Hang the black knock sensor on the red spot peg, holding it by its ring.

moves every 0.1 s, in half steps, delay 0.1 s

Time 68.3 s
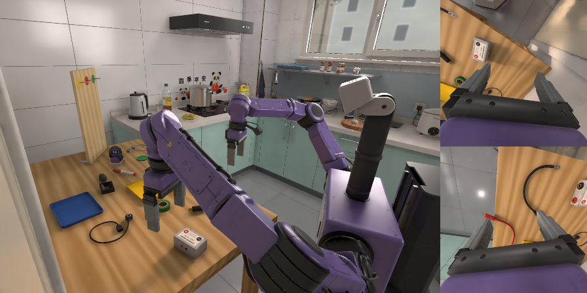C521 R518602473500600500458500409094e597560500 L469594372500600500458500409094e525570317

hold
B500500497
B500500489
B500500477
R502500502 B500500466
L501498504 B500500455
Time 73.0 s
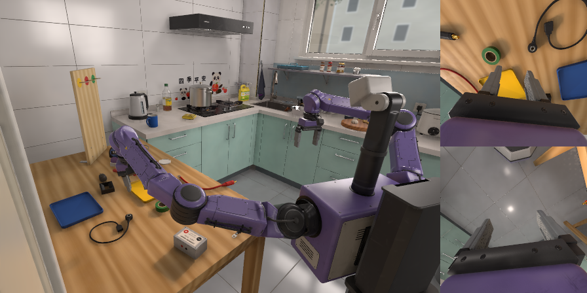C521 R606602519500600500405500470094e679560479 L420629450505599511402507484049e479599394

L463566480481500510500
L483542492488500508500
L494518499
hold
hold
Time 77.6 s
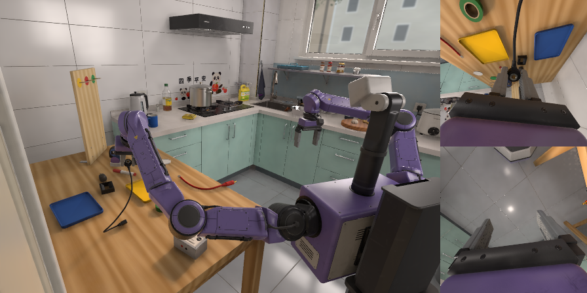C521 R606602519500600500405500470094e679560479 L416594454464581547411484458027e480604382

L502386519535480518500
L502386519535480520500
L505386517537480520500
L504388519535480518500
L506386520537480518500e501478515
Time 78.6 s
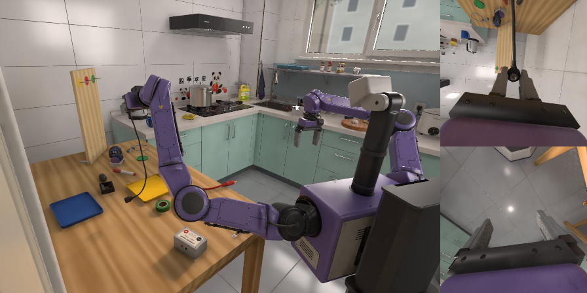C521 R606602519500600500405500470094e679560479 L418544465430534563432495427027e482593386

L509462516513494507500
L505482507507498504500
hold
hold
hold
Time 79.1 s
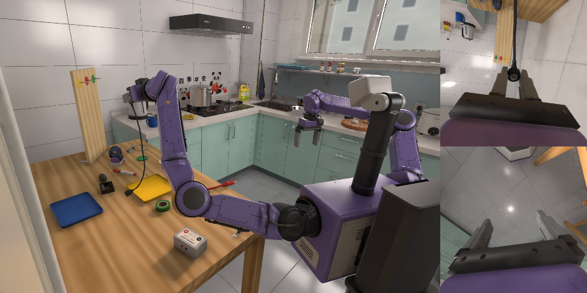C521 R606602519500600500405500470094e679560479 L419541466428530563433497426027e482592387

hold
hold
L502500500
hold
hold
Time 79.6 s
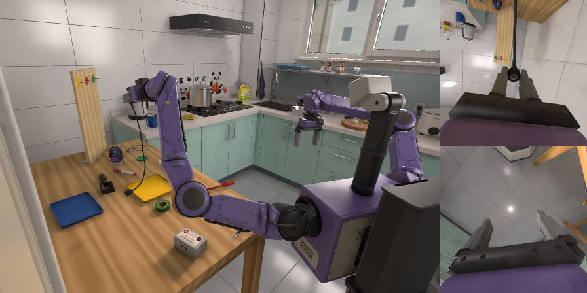C521 R606602519500600500405500470094e679560479 L419541466428530563433497426027e482592387

hold
hold
hold
hold
hold
B500500498
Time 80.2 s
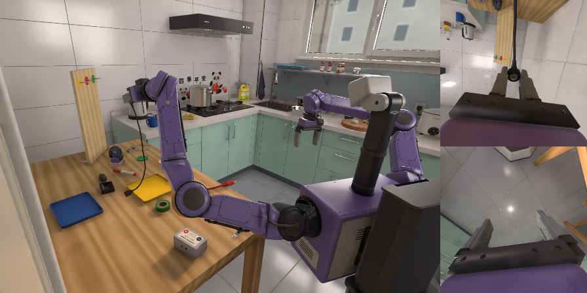C521 R606602519500600500405500470094e679560479 L419541466428530563433497426027e482592387

B500500490
B500500479
L504498503 B500500467
R504500501 B500500457
R504500501 L503498505 B500500447
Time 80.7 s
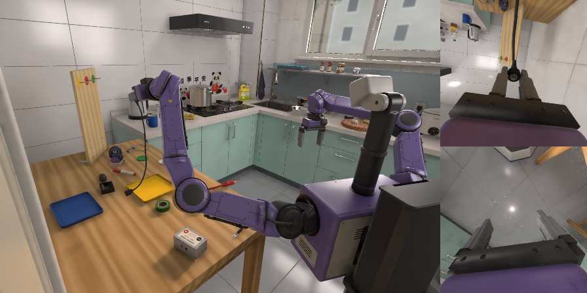C521 R617602519500600500402500479094e686560473 L426541483434530569427497432027e481592399

B500500439
L504498503 B500500431
B500500426
R504500499 L504498501 B500500422
L502498500 B500500420
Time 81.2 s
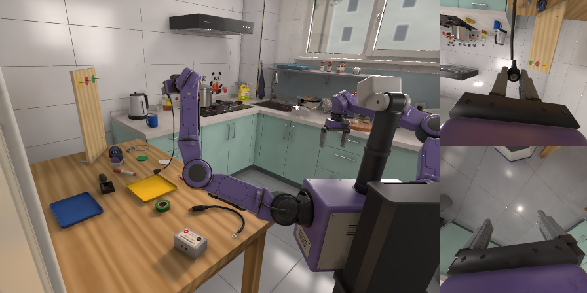C521 R644602516500600500400500501094e703560453 L450541524451530582414497450027e486592433

B500500419
B500500421
B500500424
B500500428
B500500434
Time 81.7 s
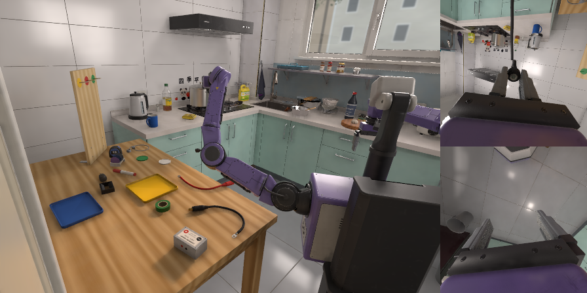C521 R677602502500600500404500530094e715560426 L494541566477530592403497477027e502592467

R498500500 B500500442
L498500498 B500500452
L496500497 B500500462
B500500473
R498498502 L496498497 B500500484
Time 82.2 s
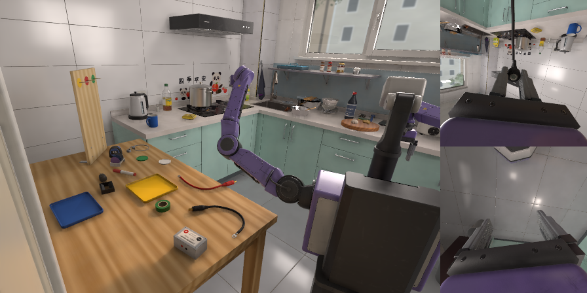C521 R695602489500600500412500547094e719560409 L526541585494530595400497495027e515592485

L495498497
B503500502
R498500500 B507500506
B512500510
B516500513
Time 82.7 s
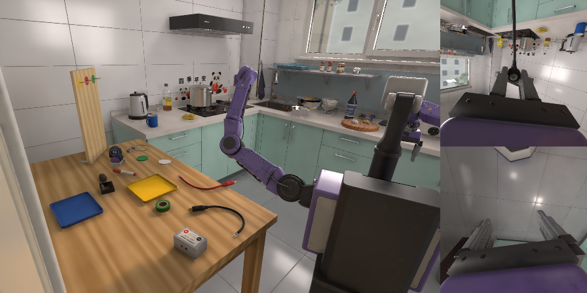C521 R696601490500600500412500547094e720560411 L528541586495530595400497496027e516592487

B520500516
B524500519
B529501523
R500500502 B533501526
L500502502 B536501528
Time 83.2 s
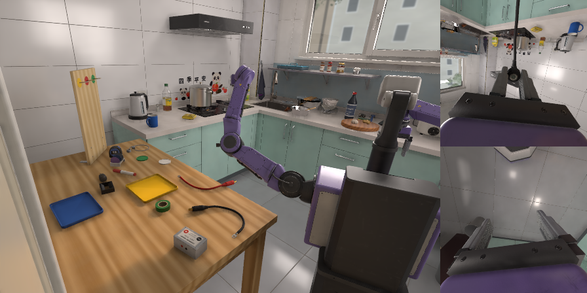C521 R695602509500600500408500540094e724560432 L520541592487530595401497488027e515592491

B540501529
B544501533
B548502536
L500500502 B551502540
B554502541
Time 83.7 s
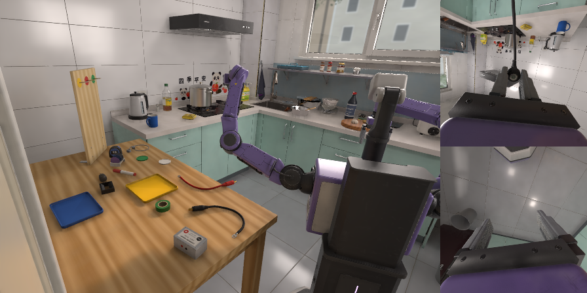C521 R691602536500600500405500530094e729560467 L508541599477530593403497477027e514592499

R500500502 B557502542
L500500500 B560503546
B562503548
B565503549
R498500500 B567503550
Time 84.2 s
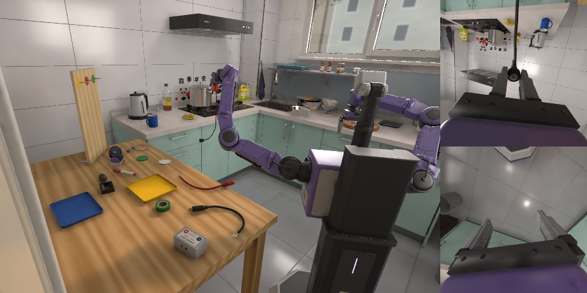C521 R678602580500600500401500512094e728560514 L486541608460530587409497459027e511592510

B570504553
B571504554
L498500500 B573504554
B574504555
B576504557
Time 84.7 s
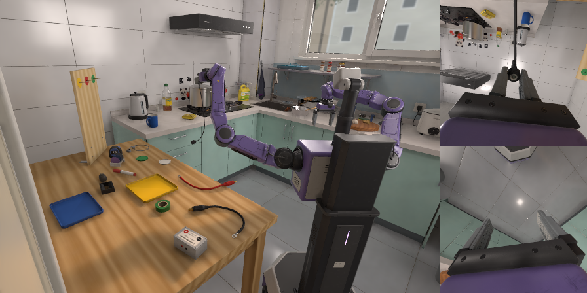C521 R658602620500600500400500494094e717560570 L464541612445530578418497443027e505592522

B577504558
B577505558
R498500500 B577505559
B578505558
B578504557
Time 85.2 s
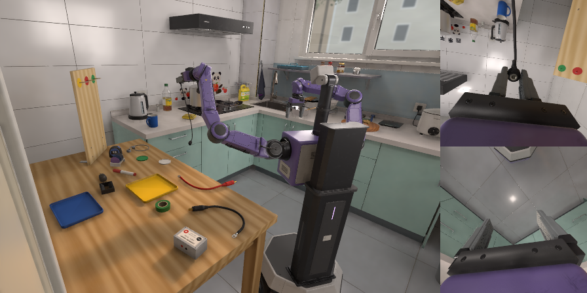C521 R624602662500600500404500472094e693560626 L436541612429530564432497427027e496592533

B577505557
B577505558
B576505557
B575504555
B574504555
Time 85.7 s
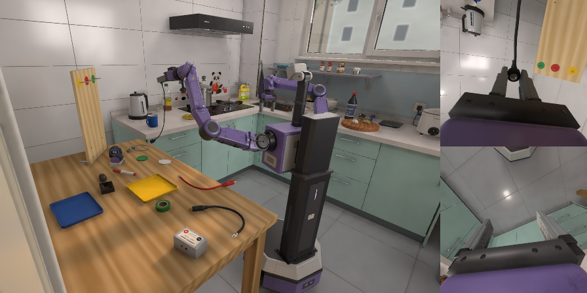C521 R577602698500600500413500450094e657560675 L407541605416530546451497413027e486592542

B573504554
B570504553
B568504551
B567504549
B565503547
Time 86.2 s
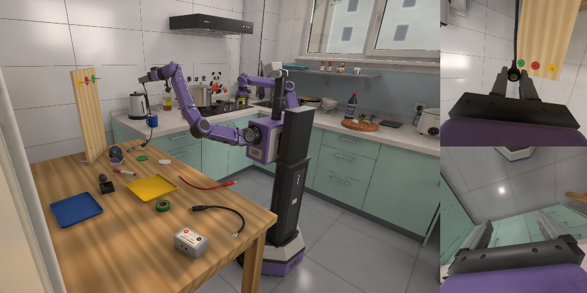C521 R537602717500600500424500435094e615560713 L387541594409530530468497405027e474592547

B562503544
B559503542
B556503540
B552502537
B549502534
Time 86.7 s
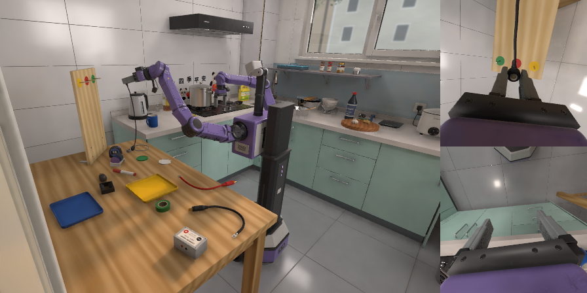C521 R496602728500600500436500423094e576560737 L369541582406530514485497401027e464592550

L502498500 B546502532
B543501530
B539501526
R502498500 B535501523
L504498501 B531501521
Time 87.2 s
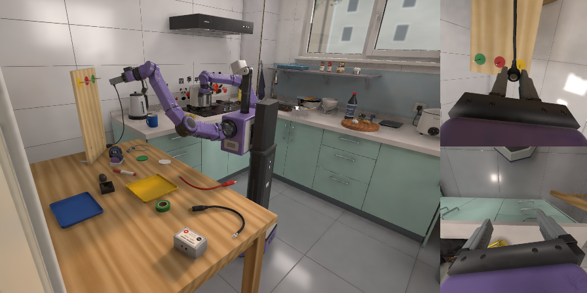C521 R466602732500600500446500416094e545560750 L358541571405530502497497400027e456592551

B527500517
R504500501 L502498502 B523500514
B519500512
B515500511
B511500508
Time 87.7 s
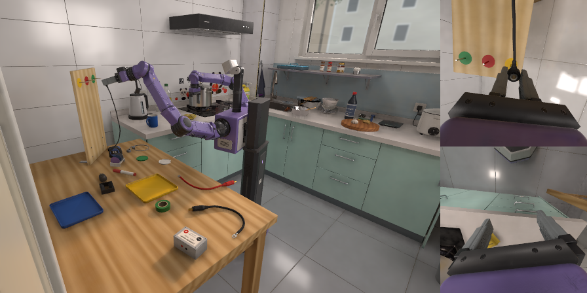C521 R450602734500600500452500412094e530560755 L351541566405530496503497400027e451592552

B506500506
hold
hold
hold
hold
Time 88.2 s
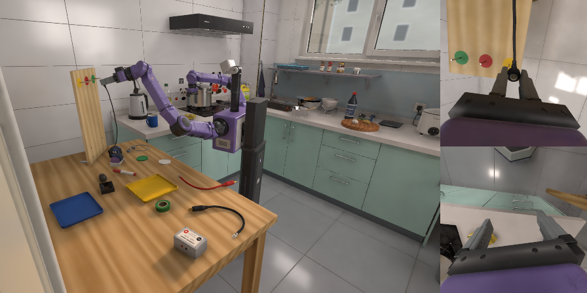C521 R448602733500600500452500412094e528560756 L351541565405530495504497400027e451592552

hold
hold
hold
hold
hold
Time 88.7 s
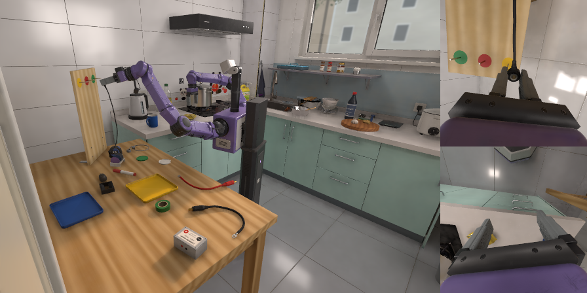C521 R448602733500600500453500412094e527560756 L351541565405530495504497400027e451592552

hold
L493496525501498506500
L485490550504498511500
L476488575505496517500
L473486580508496520500
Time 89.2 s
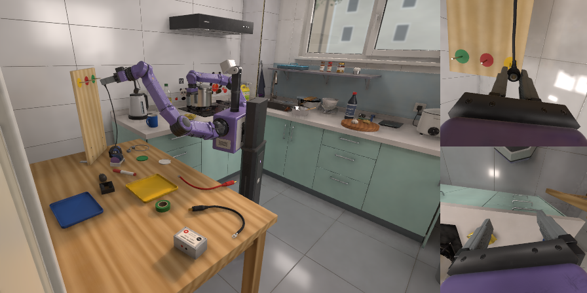C521 R448602733500600500453500412094e527560756 L349540570404526494505498400027e450591553

L473488572506496520500
L478488557506498518500
L487494534
hold
L501498504
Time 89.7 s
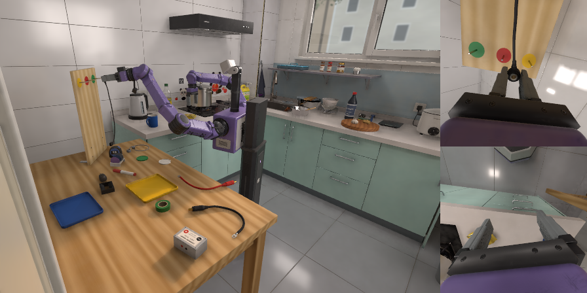C521 R448602733500600500453500412094e527560756 L344538583401515493508503400027e448590555

hold
hold
hold
hold
L503498496
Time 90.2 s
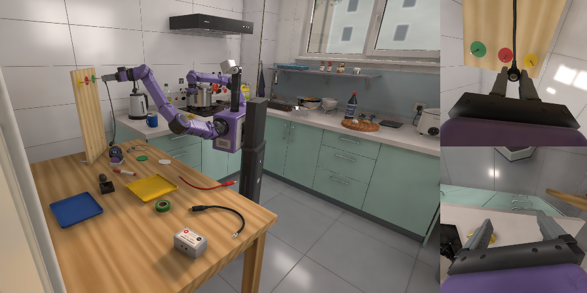C521 R448602733500600500453500412094e527560756 L344538583401514493508503400027e448590555

hold
hold
hold
hold
hold
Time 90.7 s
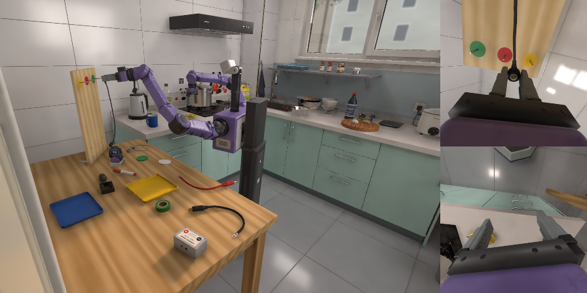C521 R448602733500600500453500412094e527560756 L345538583401514493508503400027e449590555

hold
hold
hold
hold
hold
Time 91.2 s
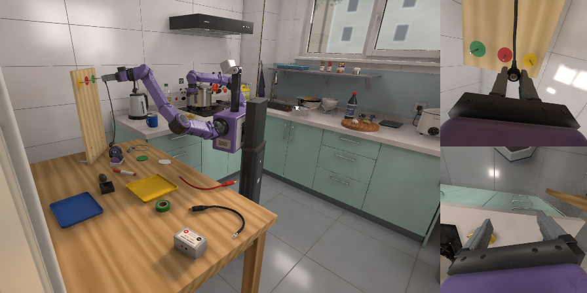C521 R448602733500600500453500412094e527560756 L345538583401514493508503400027e449590555

hold
hold
hold
hold
hold
